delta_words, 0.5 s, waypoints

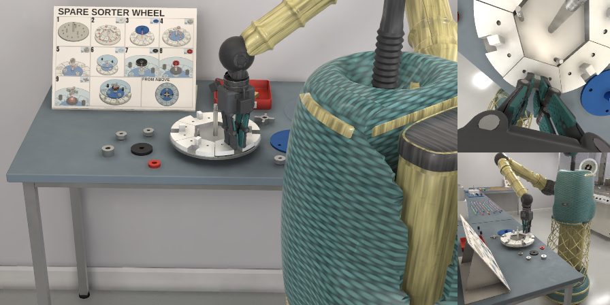R 33 892 1729, 1 100 1, 86 -1 50, 11. Base. Camera 958, 1 47 88, 100 -2 0

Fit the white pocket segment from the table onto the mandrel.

R down 5 near 1 tipaway 0 open 19 B500500500
